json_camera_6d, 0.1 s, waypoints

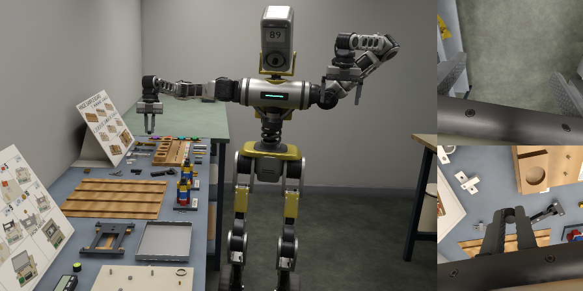R -303 -66 1720, -2 100 4, 100 2 7, 15. L 438 -164 1426, -4 96 29, 99 8 -14, 110. Base. Camera 595, 4 -96 -29
{"right": {"position": [-0.303, -0.066, 1.720], "rotation": [-0.069, -0.043, 0.997, 0.997, 0.021, 0.070], "gripper": 0.015}, "left": {"position": [0.438, -0.164, 1.426], "rotation": [0.162, -0.282, 0.946, 0.986, 0.084, -0.143], "gripper": 0.110}, "base": [0.000, 0.000, 0.000]}

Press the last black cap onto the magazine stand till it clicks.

{"right": {"position": [-0.271, -0.045, 1.652], "rotation": [-0.181, -0.041, 0.983, 0.984, -0.014, 0.180], "gripper": 0.000}, "left": {"position": [0.438, -0.163, 1.425], "rotation": [0.162, -0.282, 0.946, 0.986, 0.085, -0.144], "gripper": 0.110}, "base": [0.000, 0.000, 0.000]}
